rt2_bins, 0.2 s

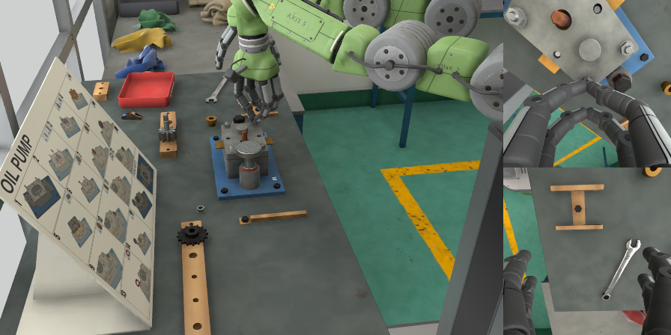R 444 -432 111, 0 0 -100, 100 1 0, 126, tips 18 -74 147, 18 74 146, -18 74 147, -18 -75 147. L 449 -175 94, -7 -7 -99, 71 -71 0, 0, tips 18 5 146, 18 -8 147, -18 -5 145, -18 5 146. Base. Camera 584 834 606, -10 -84 -54, -99 12 -2

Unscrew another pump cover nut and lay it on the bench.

0 128 128 128 128 128 128 0 128 128 128 128 128 128 128 128 128 128 128 128 128 128 128 128 128 130 255 128 128 128 128 128 128 128 128 128 128 128 128 128 128 128
